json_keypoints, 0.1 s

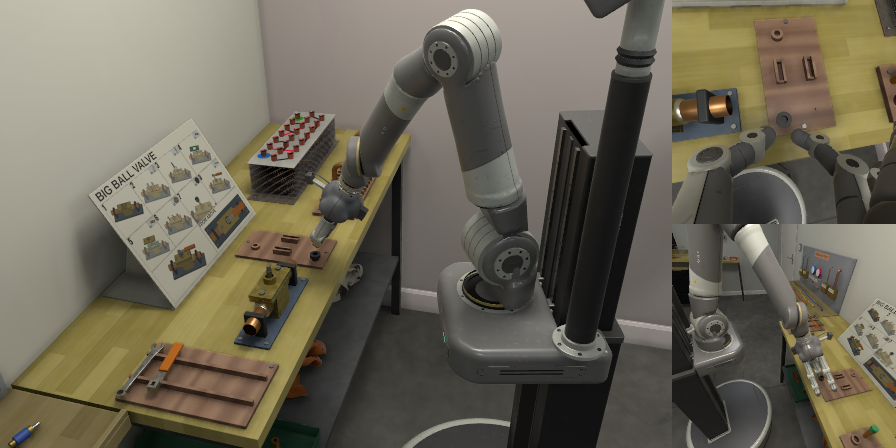R 420 -299 84, 39 -27 -88, -45 -89 7, 18, tips 0 -22 176, 30 124 157, 0 19 178, -30 121 160. Base. Camera 306 1044 932, 5 -85 -52, -100 -3 -4
{"arm": {"points": [373.4, -267.1, 189.7, 428.5, -282.4, 82.6, 411.6, -316.0, 85.3], "thumb": [0.0, -22.0, 175.8], "index": [30.3, 124.4, 157.3], "middle": [0.0, 19.1, 177.9], "ring": [-30.3, 121.1, 160.2]}, "base": [0.0, 0.0, 0.000]}

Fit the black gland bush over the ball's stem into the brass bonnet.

{"arm": {"points": [372.7, -268.3, 179.4, 428.1, -283.4, 72.3, 411.2, -317.1, 75.0], "thumb": [0.0, -22.1, 175.8], "index": [30.3, 123.7, 157.7], "middle": [0.0, 19.2, 177.9], "ring": [-30.3, 124.6, 156.8]}, "base": [0.1, 0.0, 0.000]}
